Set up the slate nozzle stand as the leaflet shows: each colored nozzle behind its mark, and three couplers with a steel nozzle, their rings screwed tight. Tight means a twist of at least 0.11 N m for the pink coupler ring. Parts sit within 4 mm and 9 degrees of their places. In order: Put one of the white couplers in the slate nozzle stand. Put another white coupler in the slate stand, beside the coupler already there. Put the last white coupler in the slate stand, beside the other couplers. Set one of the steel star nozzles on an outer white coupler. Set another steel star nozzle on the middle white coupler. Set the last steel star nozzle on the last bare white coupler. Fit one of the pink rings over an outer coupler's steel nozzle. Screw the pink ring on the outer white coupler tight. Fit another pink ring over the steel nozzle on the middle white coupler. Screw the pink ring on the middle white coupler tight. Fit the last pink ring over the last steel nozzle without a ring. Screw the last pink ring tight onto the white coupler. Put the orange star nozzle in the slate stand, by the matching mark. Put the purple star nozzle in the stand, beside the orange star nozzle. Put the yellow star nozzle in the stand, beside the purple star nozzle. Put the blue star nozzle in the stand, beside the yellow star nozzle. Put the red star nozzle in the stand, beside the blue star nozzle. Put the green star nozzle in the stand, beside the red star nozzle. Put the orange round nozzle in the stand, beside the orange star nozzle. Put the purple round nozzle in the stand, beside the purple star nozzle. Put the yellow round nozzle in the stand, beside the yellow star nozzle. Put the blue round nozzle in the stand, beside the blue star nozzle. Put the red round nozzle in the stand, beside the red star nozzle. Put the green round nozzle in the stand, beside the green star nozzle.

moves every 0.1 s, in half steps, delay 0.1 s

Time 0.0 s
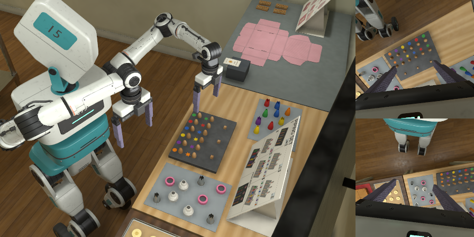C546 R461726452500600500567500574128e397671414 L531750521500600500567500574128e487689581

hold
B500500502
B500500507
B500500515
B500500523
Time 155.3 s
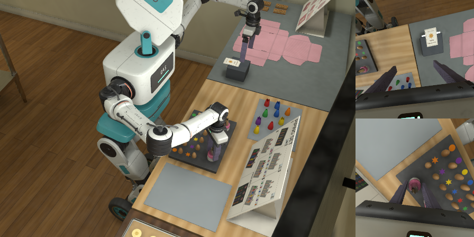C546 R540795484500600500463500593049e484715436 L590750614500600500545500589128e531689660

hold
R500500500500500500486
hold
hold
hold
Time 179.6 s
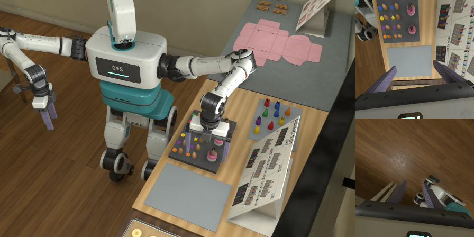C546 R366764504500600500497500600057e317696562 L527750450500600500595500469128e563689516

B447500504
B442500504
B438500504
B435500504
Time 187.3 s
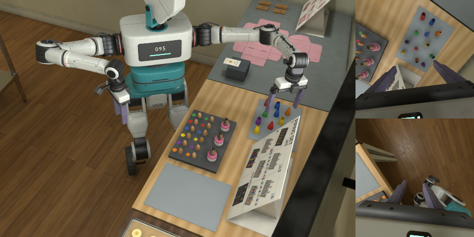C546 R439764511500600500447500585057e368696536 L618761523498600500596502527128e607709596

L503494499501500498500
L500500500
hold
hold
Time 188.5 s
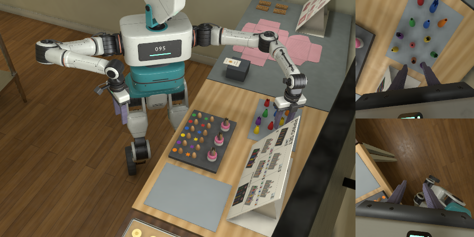C546 R439764511500600500447500585057e368696536 L622785518500600501596500527042e607716591

L501530498
L500518500
hold
hold
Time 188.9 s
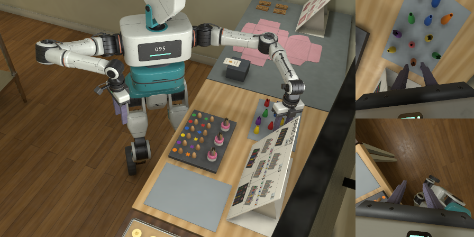C546 R439764511500600500447500585057e368696536 L622791518500600500596500526042e607717591

hold
L496520501
L493542502
L495554502
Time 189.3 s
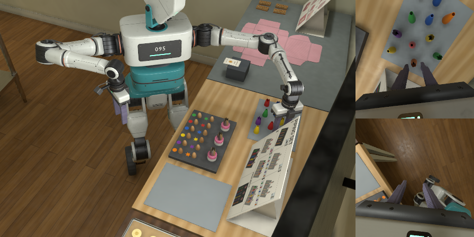C546 R438764511500600500447500585057e368696536 L622794518500600500596500526042e607718591

L496552501
L497538501
L500522500
hold
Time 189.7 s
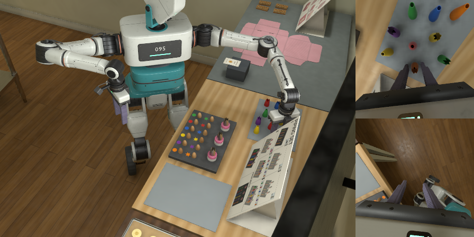C546 R439764511500600500447500585057e368696536 L621804518500600500596500527042e607722590

hold
hold
L500500500500500500460
L500500500500500500460
L500500500500500500460
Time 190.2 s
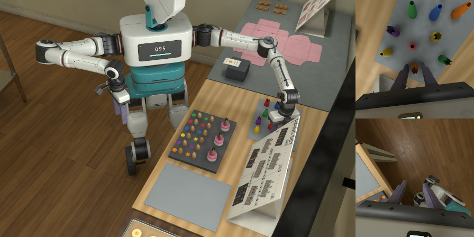C546 R439764511500600500447500585057e368696536 L621805518500600500596500526041e607722590

L499500502500500500468
hold
L500500500
L500490500
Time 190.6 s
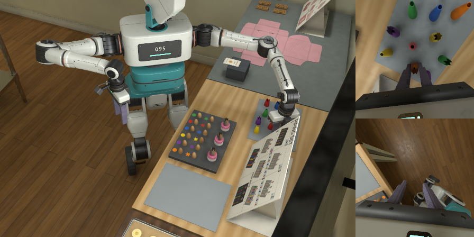C546 R439764511500600500447500585057e368696536 L621805518500600500596500526025e607722590

L498470499
L491446497500504500500e500476506
L479424493500508500500
L462416489502512501500
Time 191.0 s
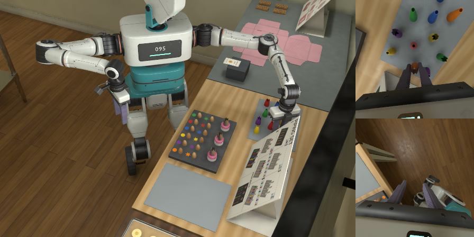C546 R439764511500600500447500585057e368696536 L620796518500600499597500524025e607719591

L443424482502516501500
L426442476500518500500
L412462472500520500500
L405480469502520501500e483482464
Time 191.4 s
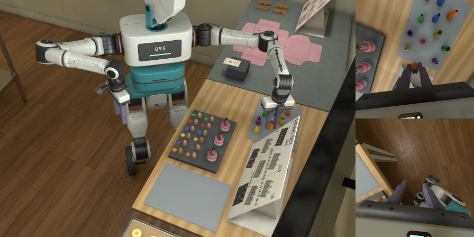C546 R439764511500600500447500585057e368696536 L606781513500600499599500512025e606714589

L403492469502518501500e480482461
L401498468499518502500e478490459
L403500469499520502500e475494455
L403500469500520500500e470494452
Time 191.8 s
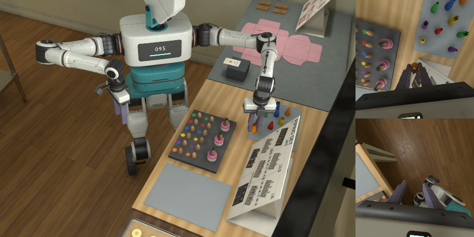C546 R439764511500600500447500585057e368696536 L584779506500600500600500497025e602711580

L401500468500520500500e466494450
L400502470499520502500e461494446
L403502469499518502500
L403500469500518500500
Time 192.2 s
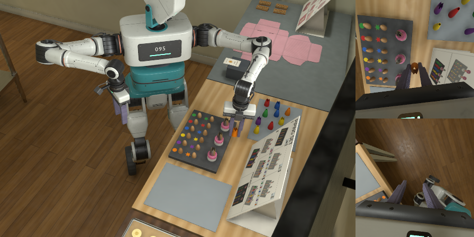C546 R439764511500600500447500585057e368696536 L562779499500600500598500482025e594709569

L403498469500520500500
L403500469499520502500e442494448
L403504469499518502500
L407512470498514499500
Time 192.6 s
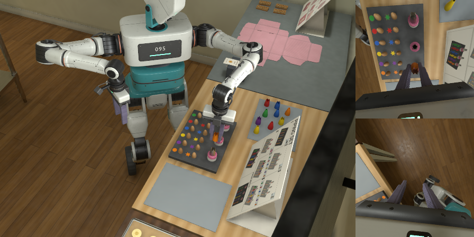C546 R439764511500600500447500585057e368696536 L540779492500600501595500468025e582709556

L414526473498510499500
L430534476497506501500
L453540484
L474538491
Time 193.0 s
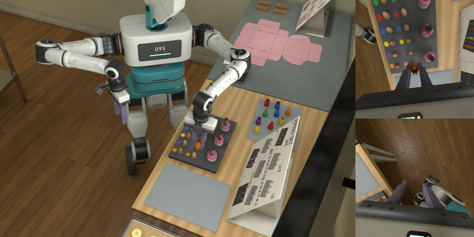C546 R438764511500600500447500585057e368696536 L522785487500600500592500461025e568712547

L489532496
L496524499e495506496
L499514497
L500506500
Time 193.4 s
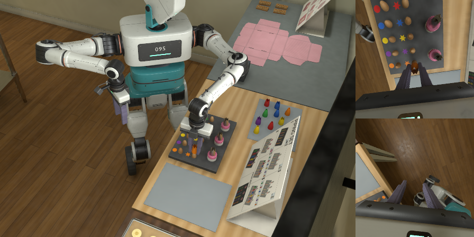C546 R439764511500600500447500585057e368696536 L520791486500600500592500461025e565715545

hold
hold
hold
L500516500
L499532502
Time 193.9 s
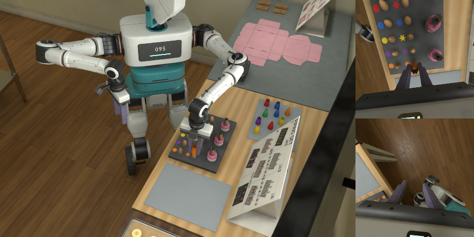C546 R439764511500600500447500585057e368696536 L520792486500600499592500461025e565715545

L499534502
L500528500
L500520500
L502516501
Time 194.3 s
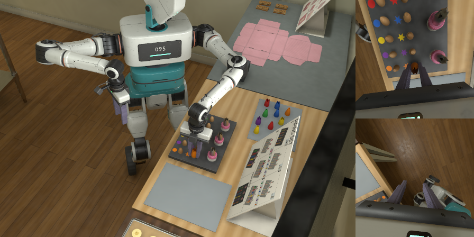C546 R439764511500600500447500585057e368696536 L520799486500600500592500461025e565719545

hold
L500502500
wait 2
L500502500500500500517
hold
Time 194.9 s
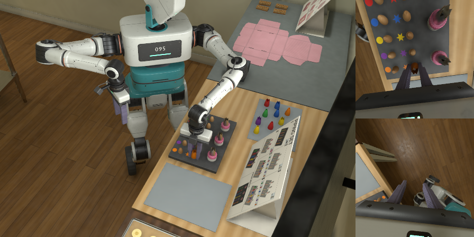C546 R439764511500600500447500585057e368696536 L520801486500600500592500461025e565720545

hold
hold
L500492500
L500474500
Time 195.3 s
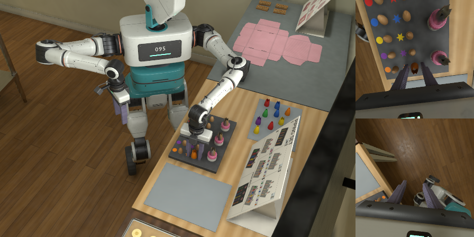C546 R439764511500600500447500585057e368696536 L520801486500600500592500461042e565720545

L504446501500502500500
L510424508e510456508
L529420521500502500500
L553436535500506500500
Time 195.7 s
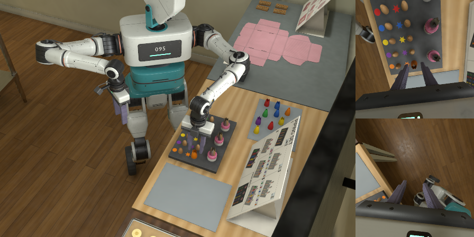C546 R439764510500600500447500585057e368696536 L522787487500600499592500460042e567714546

L570458548502510501500
L579480553503510499500
L582494556503510499500e571494558
L584500557502512501500e570496567
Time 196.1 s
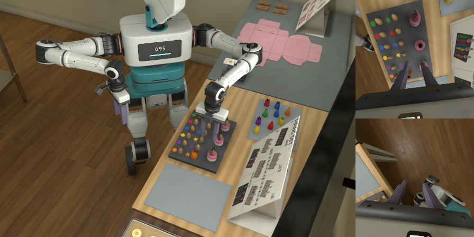C546 R439764511500600500447500585057e368696536 L538780498500600499589500454042e581709556

L584500557502512501500
L584502557503512499500
L585500555501512498500
L584500557500512500500
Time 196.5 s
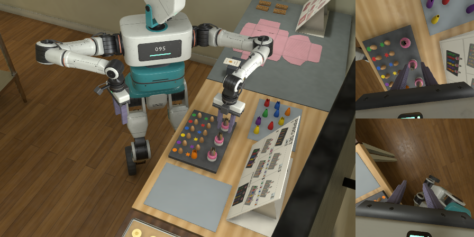C546 R439764511500600500447500585057e368696536 L557780510500600500584500446042e596710571

L582500556502510501500e541506578
L582500556503510499500
R500500500 L582500556503512499500
L584500557501512498500
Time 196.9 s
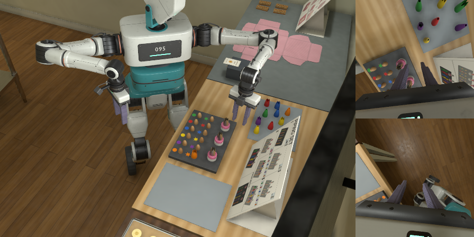C546 R439764511500600500447500585057e368696536 L573780522500600499580500440042e606712589

L585502555500510500500
L583506554502510501500
L579516553503508499500
L572530550501504498500
